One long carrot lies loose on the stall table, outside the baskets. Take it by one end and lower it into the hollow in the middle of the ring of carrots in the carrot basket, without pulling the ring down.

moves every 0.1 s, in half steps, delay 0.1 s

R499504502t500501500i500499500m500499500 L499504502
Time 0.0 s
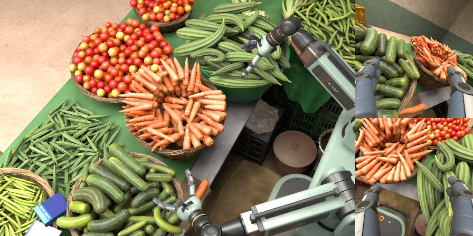C556 R559825543441580506513503599126t500425646i512574647m488574647e609786524 L486841410448527581574466558126t500575645i512426647m488426647e540824369

R499504495499496502500t500512500i500488500m500488500
R499506486495490504500
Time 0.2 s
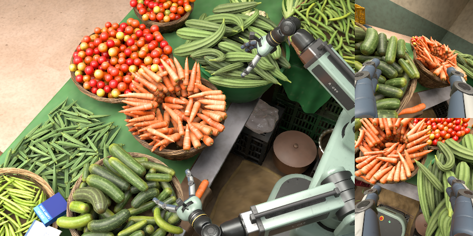C556 R559825543441580506513503599126t500426646i512573647m488573647e609786523 L486841410448527581574466558126t500575645i512426647m488426647e540824369

R500508475492482507500t500510499i500490499m500490499
R502510464488476509500t500507499i500490499m500490499
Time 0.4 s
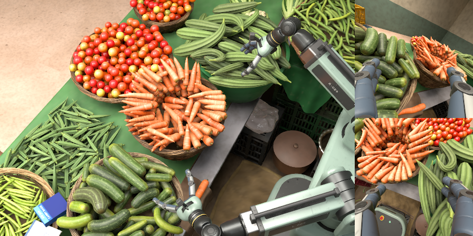C556 R559826541440580503511504599109t500436646i512562647m488562647e609787523 L486841410448527581574466558126t500575645i512426647m488426647e540824369

R502514453484468512500t500506500i500489500m500489500
R502518444481462512500t500506500i500488500m500488500
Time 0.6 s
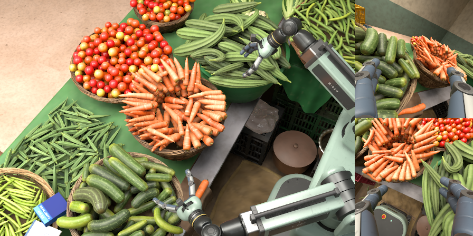C556 R559826538438578497504507600100t500440645i512557646m488557646e610788524 L486841411448527581574466558126t500575645i512426647m488426647e540824369

R503522437481456512500t500506500i500488500m500488500
R504526433479454513500t500507500i500488500m500488500
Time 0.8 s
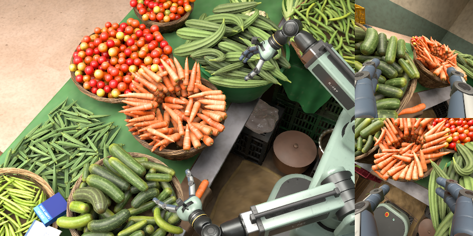C556 R559827534436576486493512599089t500444646i512550647m488550647e611790525 L486841411448527581574466558126t500575645i512426647m488426647e540824369

R503532430480452511500t500508500i500495500m500495500
R506536430480452511500t500509500i500495500m500495500
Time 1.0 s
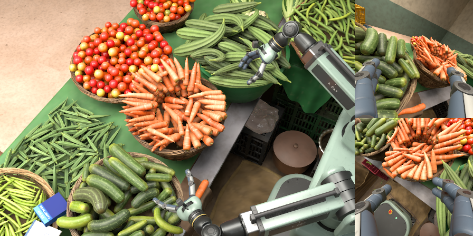C556 R560829528436572474480517597078t500448646i512543647m488543647e612792526 L486841411448527581574466558126t500575645i512426647m488426647e540824369

R507544428481452510500t500509500
R509552424482452508500t500501500i500499500m500499500
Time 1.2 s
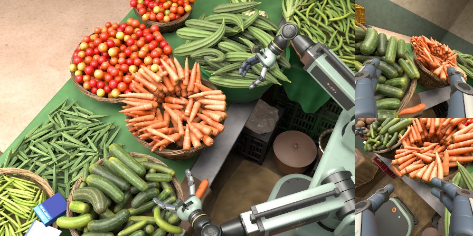C556 R560832522438569463468521592071t500453646i512541647m488541647e611796527 L486841411448527581574466558126t500575645i512426647m488426647e540824369

R506562421482452508500t500504500i500493500m500493500
R506572416484450507500t500504500i500498500m500498500
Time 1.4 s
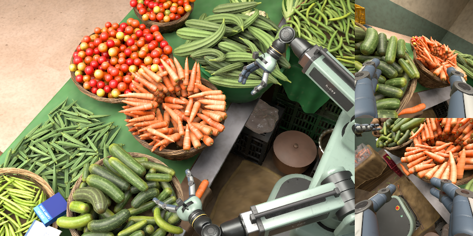C556 R561835516442565452456524586068t500455646i512540647m488540647e610800528 L486841411448527581574466558126t500575645i512426647m488426647e540824369

R503584410486450508500
R502594404489452507500t500506499i500497499m500497499
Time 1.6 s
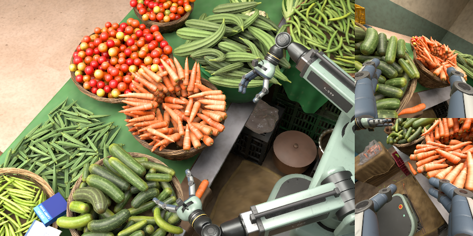C556 R562841509448562441444527578062t500458646i512537647m488537647e609806527 L486841411448527581574466558126t500575645i512426647m488426647e540824369

R495602400491454508500t500502500i500501500m500501500
R487608401495460509500
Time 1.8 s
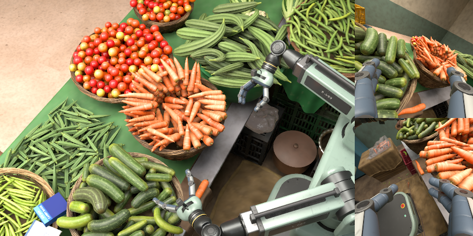C556 R562848501455559433434528570058t500461645i512536646m488536646e606812526 L486841411448527581574466558126t500575645i512426647m488426647e540824369

R479610400499466511500
R470612400502472513500
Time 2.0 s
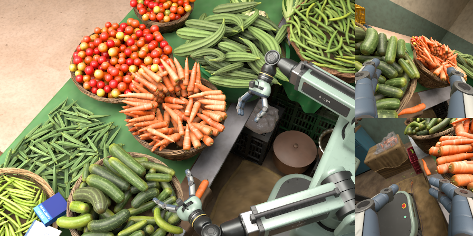C556 R561856493461557428426527561060t500461646i512538647m488538647e602820522 L486841411448527581574466558126t500575645i512426647m488426647e540824369

R462610400505478515500
R454608403507484516500
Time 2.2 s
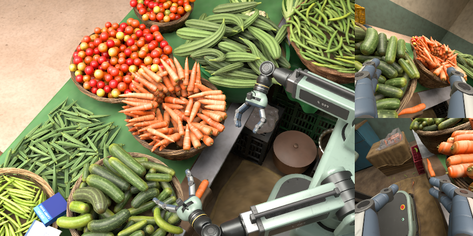C556 R559864485464556425420524555060t500460646i512538647m488538647e599827518 L486841410448527581574466558126t500575645i512426647m488426647e540824369

R448606406511492518500
R441604409512498519500
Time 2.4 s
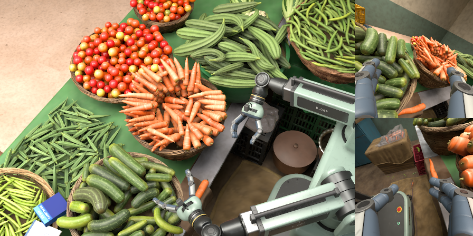C556 R555873477465555424417519552060t500460646i512538647m488538647e596833512 L486841410448527581574466558126t500575645i512426647m488426647e540824369

R433602411516502521500
R424600415518506522500
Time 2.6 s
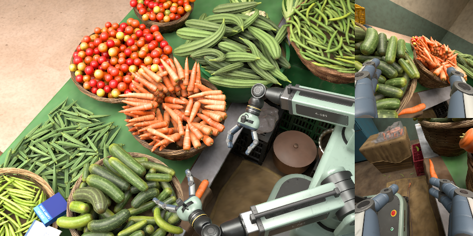C556 R551881470463556426416513552060t500460646i512538647m488538647e593839506 L486841410448527581574466558126t500575645i512426647m488426647e540824369

R416596422519508523500
R407594429519512523500
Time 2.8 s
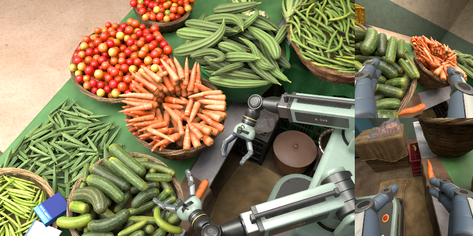C556 R545888463459557429416506553060t500460646i512538647m488538647e590845500 L486841410448527581573466558126t500575645i512426647m488426647e540824369

R399592435519512523500
R393590441519514523500
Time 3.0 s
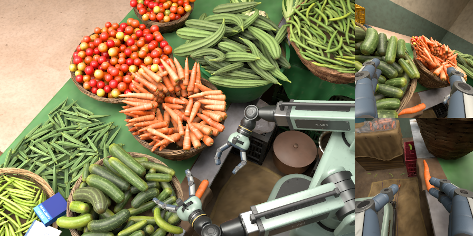C556 R537895457454558433417498556060t500460646i512538647m488538647e587850493 L486841410448527581574466558126t500575645i512426647m488426647e540824369

R396584448518514522500
R404576454517512519500
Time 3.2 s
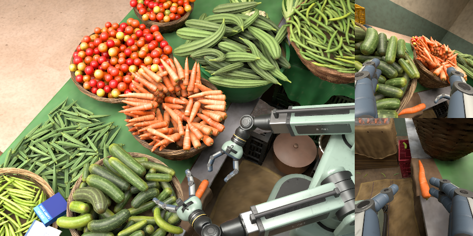C556 R529902453448558437419490558060t500460646i512538647m488538647e582856488 L486841410448527581573466558126t500575645i512426647m488426647e540824369

R420564463513510517500
R433552471511508513500
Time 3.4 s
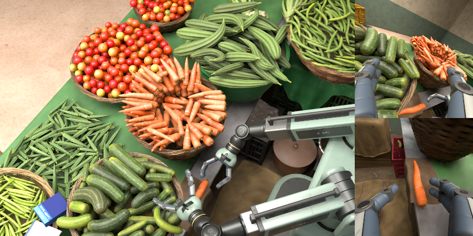C556 R522908449443558442422484560060t500460646i512538647m488538647e578861483 L486841410448527581574466558126t500575645i512426647m488426647e540824369

R454536480
hold
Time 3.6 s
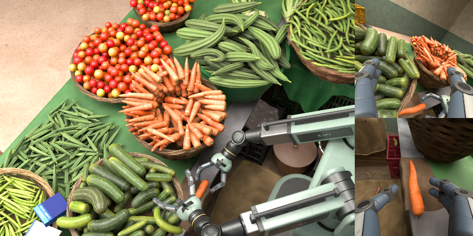C556 R516912447440558444423479561060t500460646i512538647m488538647e574865479 L486841410448527581574466558126t500575645i512426647m488426647e540824369

L499502502
hold
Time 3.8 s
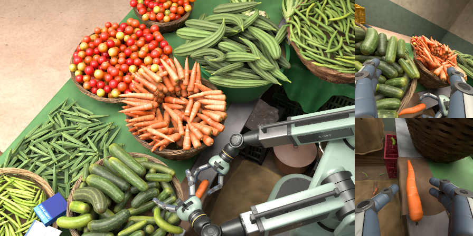C556 R514913446439558445424478561060t500460646i512538647m488538647e572867477 L486841410448527581574466558126t500575645i512426647m488426647e540824369

R497504501
hold
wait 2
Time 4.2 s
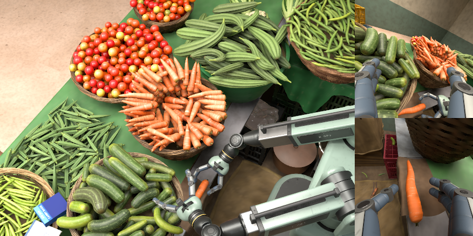C556 R514914446439558445424478561060t500460646i512538647m488538647e572868477 L486841410448527581574466558126t500575645i512426647m488426647e540824369

hold
R498504503
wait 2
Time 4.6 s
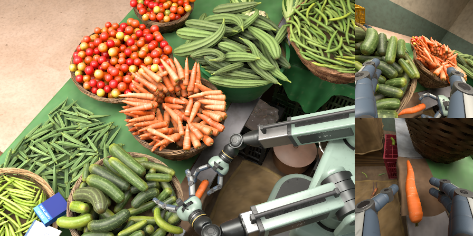C556 R514914446439558445424478561060t500460646i512538647m488538647e572868477 L486841410448527581574466558126t500575645i512426647m488426647e540824369

R499504502
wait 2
R501516507500498500500t500505500i500495500m500495500
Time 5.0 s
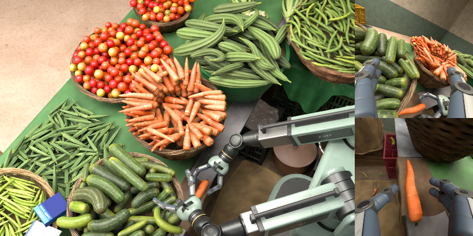C556 R514914446439558445424478561060t500460646i512538647m488538647e571868477 L486841410448527581574466558126t500575645i512426647m488426647e540824369

R501532514500496500500
R503546523500494500500t500502500i500498500m500498500
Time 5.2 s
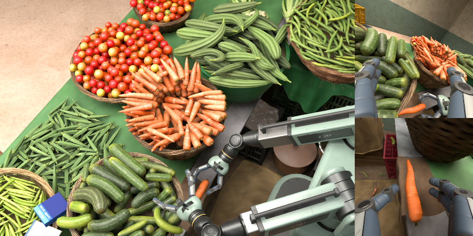C556 R514915446439558445424478561056t500463646i512536647m488536647e571868477 L486841410448527581574466558126t500575645i512426647m488426647e540824369

R504554525500492500500t500510498i500492499m500492499
R505552524t500505499i500497499m500497499
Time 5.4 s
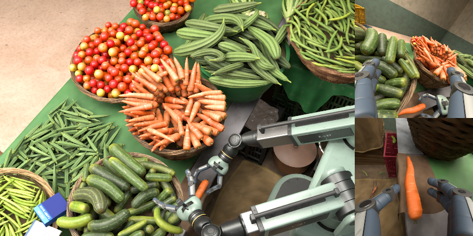C556 R514918448440557444423478560053t500464646i512534647m488534647e571871479 L486841410448527581574466558126t500575645i512426647m488426647e540824369

R507548520500494500500t500510498i500492499m500492499
R505538515500494500500t500496501i500502501m500502501
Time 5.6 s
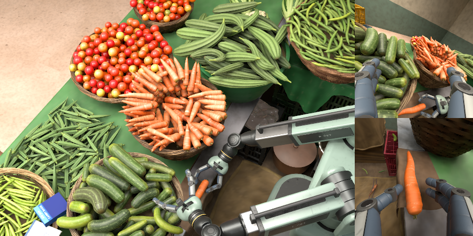C556 R515922450441557443422477558043t500470645i512530646m488530646e570875481 L486841410448527581574466558126t500575645i512426647m488426647e540824369

R505532512i500503501m500503501
hold
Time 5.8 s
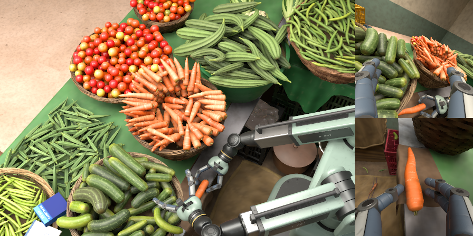C556 R515925451442557442421477557043t500470645i512530646m488530646e570877483 L486841410448527581574466558126t500575645i512426647m488426647e540824369

R501512505
hold
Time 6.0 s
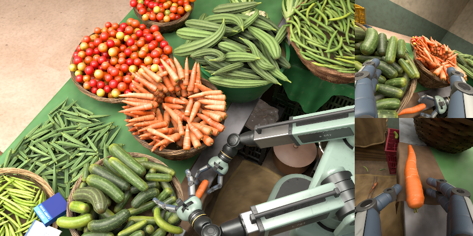C556 R516926452442557442421477556048t500466645i512532647m488532647e570879484 L486841410448527581574466558126t500575645i512426647m488426647e540824369

hold
hold
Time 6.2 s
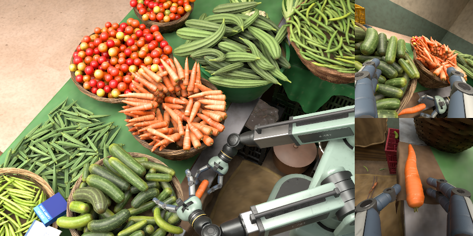C556 R516927452442557442421477556049t500466646i512533647m488533647e570879484 L486841410448527581574466558126t500575645i512426647m488426647e540824369

Rt500505500i500495500m500495500
hold
Rt500505500i500495500m500495500
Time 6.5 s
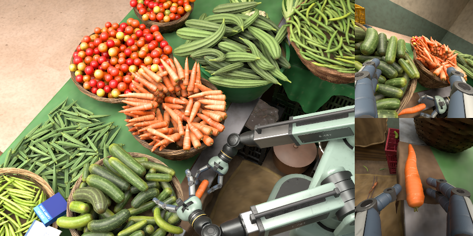C556 R516927452442558442421477556045t500468646i512531647m488531647e570879484 L486841410448527581574466558126t500575645i512426647m488426647e540824369

Rt500505500i500495500m500495500
Rt500505500i500495500m500495500
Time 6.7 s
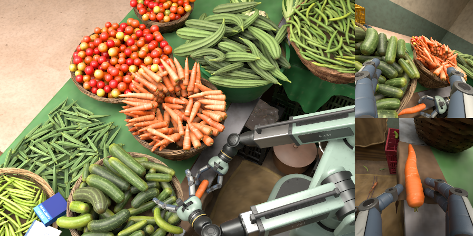C556 R516927452442558442421477556039t500471646i512528647m488528647e570879484 L486841410448527581574466558126t500575645i512426647m488426647e540824369

Rt500505500i500495500m500495500
Rt500505500i500495500m500495500
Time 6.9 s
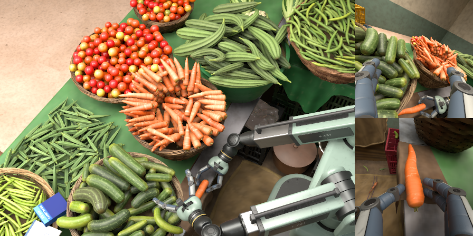C556 R516927452442558442421477556033t500474646i512525647m488525647e570879484 L486841410448527581574466558126t500575645i512426647m488426647e540824369

Rt500505500i500495500m500495500
Rt500502500i500495500m500495500
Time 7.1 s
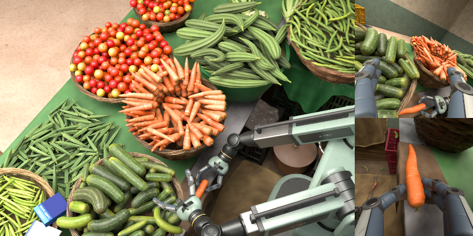C556 R516927452442558442421477556028t500477646i512522647m488522647e570879484 L486841410448527581574466558126t500575645i512426647m488426647e540824369

Rt500505499i500497499m500496499
Rt500514495i500490497m500490497
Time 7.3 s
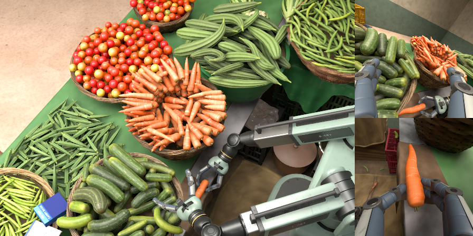C556 R516927452442558442421477556027t500477646i512521647m488521647e570879484 L486841410448527581574466558126t500575645i512426647m488426647e540824369

Rt500523490i500484494m500484494
R500502500t500524489i500482493m500483493
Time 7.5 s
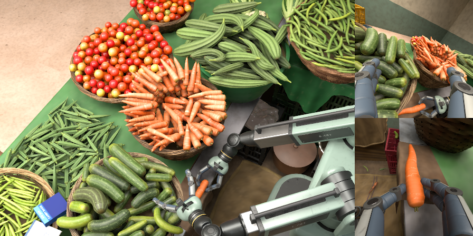C556 R516927452442558442421477556025t500478646i512521647m488521647e570879484 L486841410448527581574466558126t500575645i512426647m488426647e540824369

R501490498t500524490i500481493m500481493
R505474496498500499500
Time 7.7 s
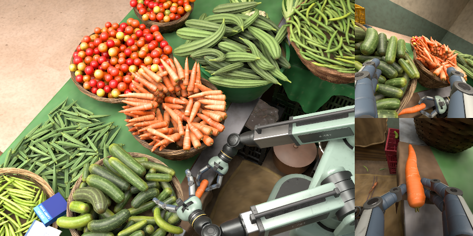C556 R516927452442558442421477556024t500479645i512520647m488520647e570879484 L486841410448527581574466558126t500575645i512426647m488426647e540824369

R509452492498500496500
R514432487498502496500
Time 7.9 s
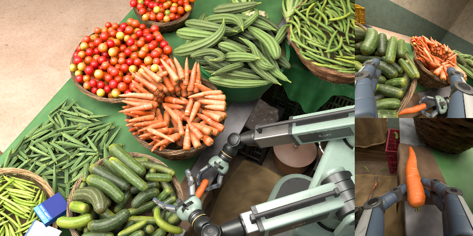C556 R516924451443558442420478556024t500479645i512520647m488520646e570878484 L486841410448527581574466558126t500575645i512426647m488426647e540824369

R521410484497502494500
R524392482495502493500
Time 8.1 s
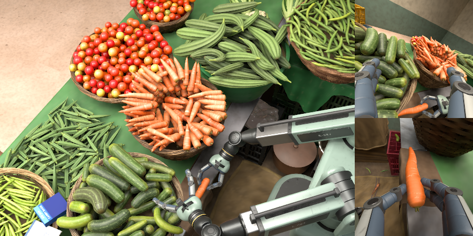C556 R517919450443558442420479557024t500479645i512520647m488520646e571874483 L486841410448527581574466558126t500575645i512426647m488426647e540824369

R527376481493502492500
R529366482494502490500
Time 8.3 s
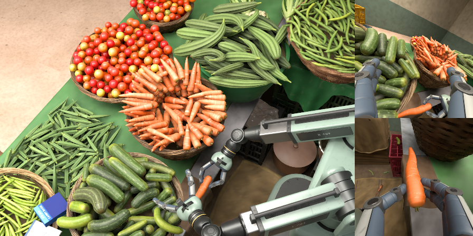C556 R519910449444559441420481558024t500479645i512520647m488520646e573866482 L486841410448527581574466558126t500575645i512426647m488426647e540824369

R527360485494504490500
R527358490494504490500
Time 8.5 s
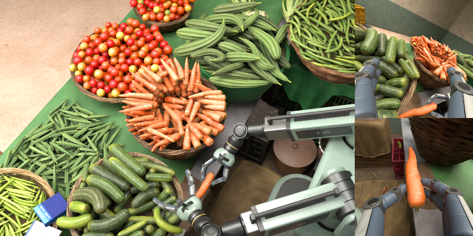C556 R522899447445559441420484558024t500479645i512520647m488520646e576857481 L486841410448527581574466558126t500575645i512426647m488426647e540824369

R523356499493504489500
R519356506493504489500
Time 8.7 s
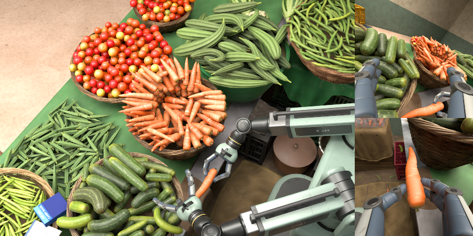C556 R524888446446560441421487559024t500479645i512520647m488520646e578847480 L486841410448527581574466558126t500575645i512426647m488426647e540824369

R514358520493506489500
R509360528494510490500
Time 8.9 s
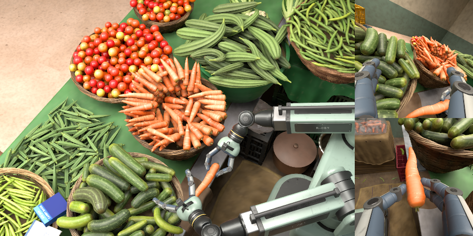C556 R525877447448561440421491561024t500479645i512520647m488520646e579838480 L486841410448527581574466558126t500575645i512426647m488426647e540824369

R502364545494516490500
R494370559496522491500
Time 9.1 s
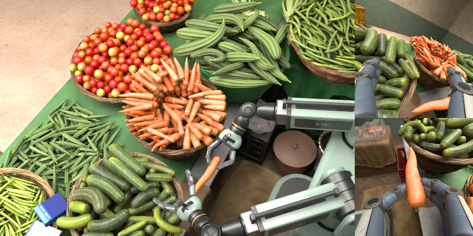C556 R526865449448562441422494563024t500479645i512520647m488520646e580829481 L486841410448527581574466558126t500575645i512426647m488426647e540824369

R484382576497532494500
R476394590500538496500
